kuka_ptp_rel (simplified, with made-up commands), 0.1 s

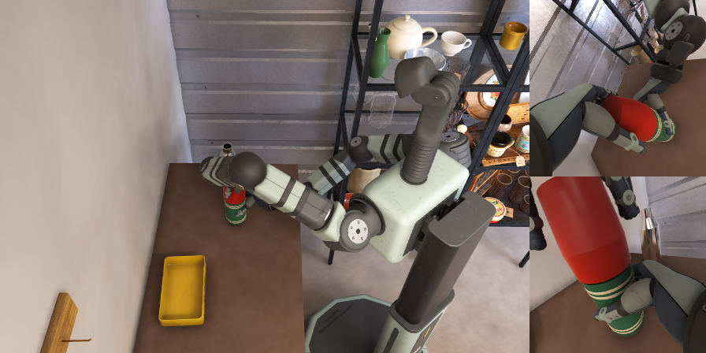R joints 63 -9 65 66 -19 48 -19, 524 245 74, 30 86 -41, 94 -33 0, 64, tips 13 0 105, 18 79 107, 3 75 106, -11 76 103. L joints 134 31 3 96 -17 -32 -80, 518 238 181, 1 0 -100, -39 92 0, 81, tips 13 11 103, 18 -89 104, 3 -89 105, -11 -90 102. Torso joints 787. Base. Camera -346 823 1425, 51 -42 -76, -64 -77 0

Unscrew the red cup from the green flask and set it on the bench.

R: GRIP(49.4)
L: PTP_REL {A1 -3.57, A2 -1.67, A3 0.73, A4 -6.41, A5 -3.80, A6 -9.12, A7 -5.47}
